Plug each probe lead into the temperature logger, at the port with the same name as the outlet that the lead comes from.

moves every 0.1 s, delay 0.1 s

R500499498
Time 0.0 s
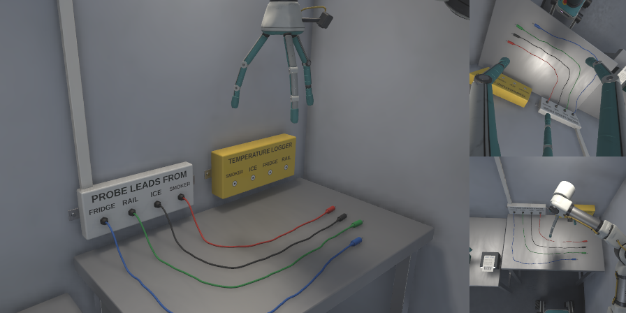C519 R526548462500600500424500435175t500404700i583548700m417548700e617490458

B499503501
B498510502
B495520504
B493531506
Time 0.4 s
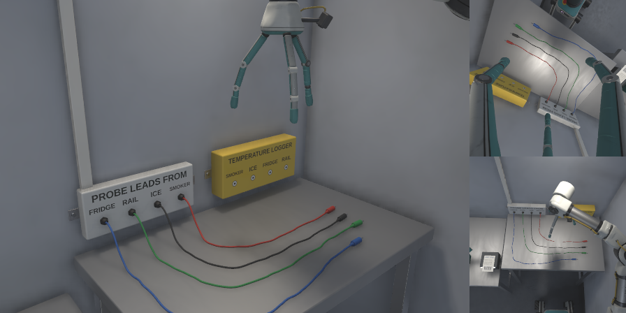C519 R524548459499600499425499434175t500404700i583548700m417548700e614490454

B490540508
B489548510
B487553512
B485558513
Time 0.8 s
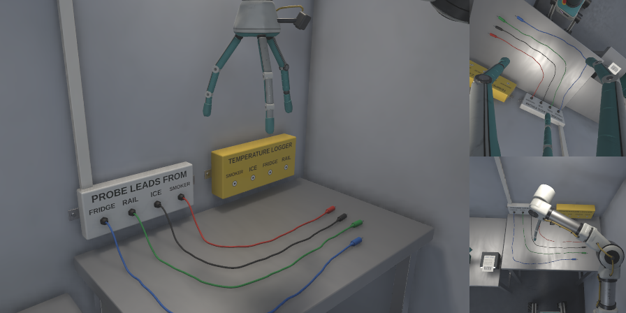C519 R510548440500600500427500432175t500404700i583548700m417548700e602490441

B484561513
B484563514
B484564514
B484563514
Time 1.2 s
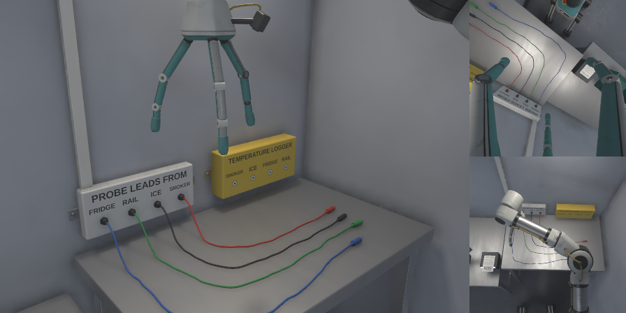C519 R491548411500600500430500429175t500404700i583548700m417548700e583490417

B485561513
B486556512
B488551511
B489544510
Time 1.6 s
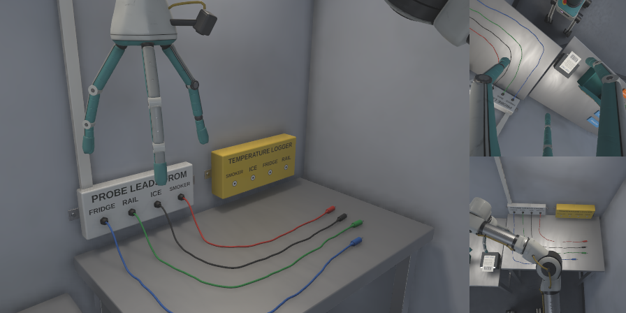C519 R471548380500600500433500426175t500404700i583548700m417548700e563490389

B491536508
B494526506
B496517504
hold
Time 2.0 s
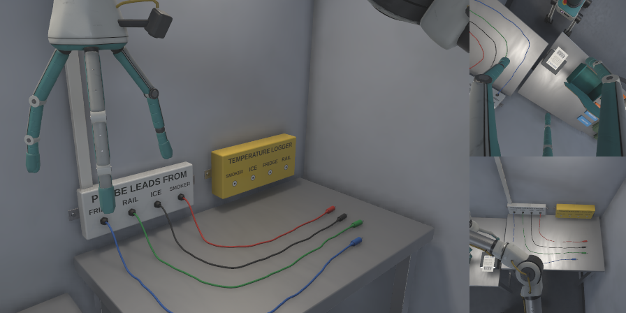C519 R463548366500600500434500425175t500404700i583548700m417548700e555490377

hold
hold
hold
hold
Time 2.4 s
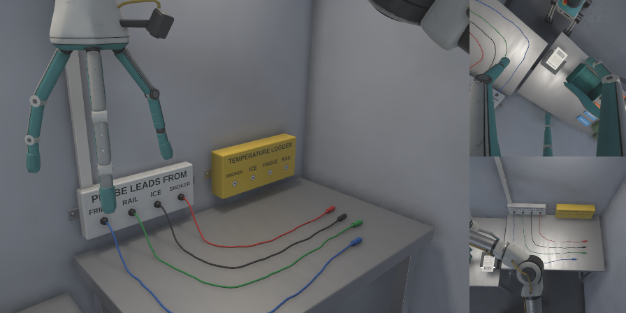C519 R465548368500600500434500425175t500404700i583548700m417548700e556490377

hold
hold
hold
hold
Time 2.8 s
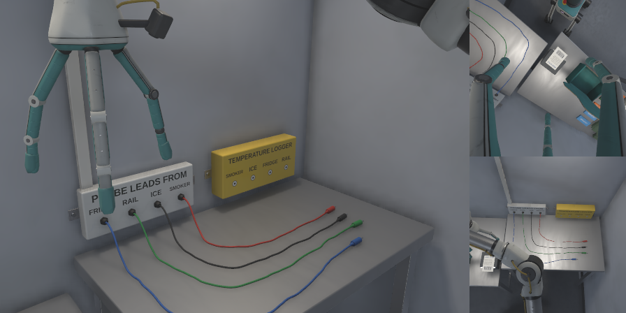C519 R464548367500600500434500425175t500404700i583548700m417548700e555490376

hold
R506502505501500499500t500502500i498499500m502499500
R511506512502500498500t500508500i493496500m507496500
R518510522504500497500t500512500i490494500m510494500
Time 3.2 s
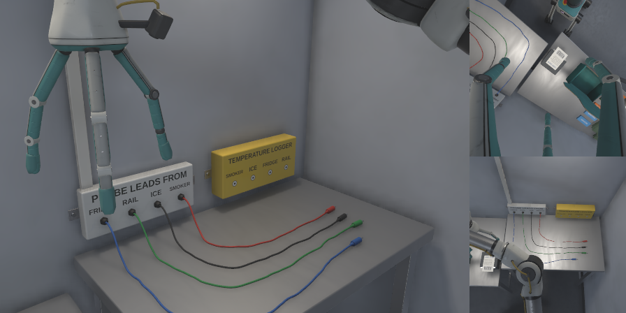C519 R465549369501600501434501425172t500407700i580546700m420546700e555490377

R524514529505500496500t500511500i490495500m510495500
R530517536506500495500t500511500i491495500m509495500e519504520
R534520542507500494500t500511500i491495500m509495500e521503520
R537521546507500493500t500511500i491494500m509494500e522505521
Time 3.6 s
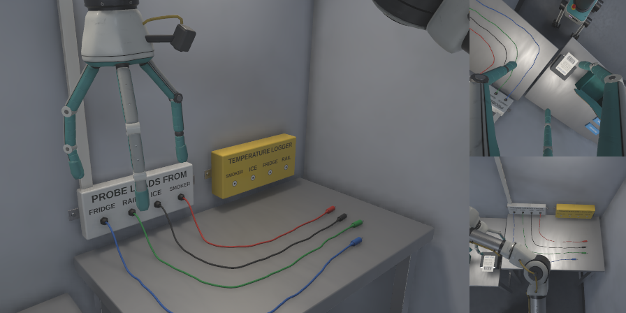C519 R474554380506600507434509425142t500423700i567539700m433539700e561491384

R538522547508500493500t500511500i491494500m509494500e523507522
R538523547508500493500t500511500i491494500m509494500e522508521
R538524547508500493500t500511500i490495500m510495500e522508520
R538523548508500493500t500511500i490495500m510495500e522509519
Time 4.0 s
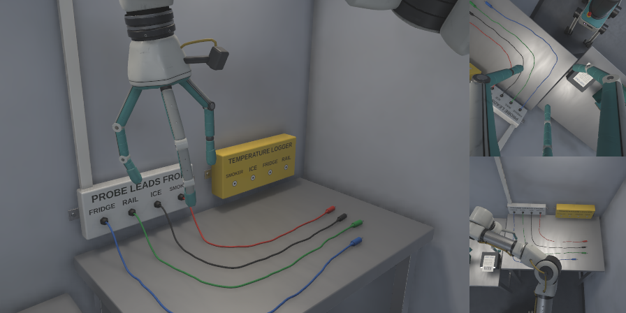C519 R486562397513598515435520426113t500438700i555531700m445531700e569493390

R538523548508500493500t500511500i490495500m510495500e522510519
R539523548508501493500t500511500i490494500m510494500e521510518
R539523547508500493500t500512500i490494500m510494500
R539523547508500493500t500512500i490494500m510494500
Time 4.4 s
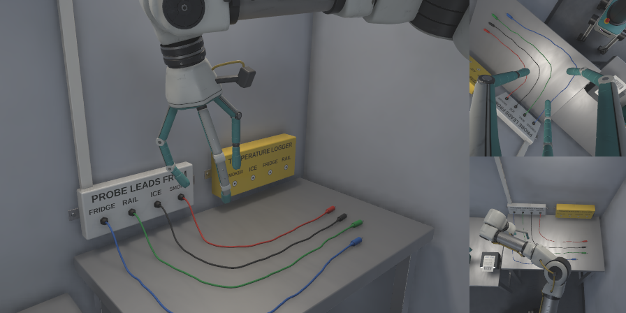C519 R499569413520595523437530429084t500453700i542525700m458525700e577496396

R539523547508500493500t500512500i490494500m510494500
R538524548508500492500t500512500i490494500m510494500e520514515
R538524548508500492500t500512500i489494500m511494500e518513513
R538523548508500493500t500513500i489494500m511494500e518513513
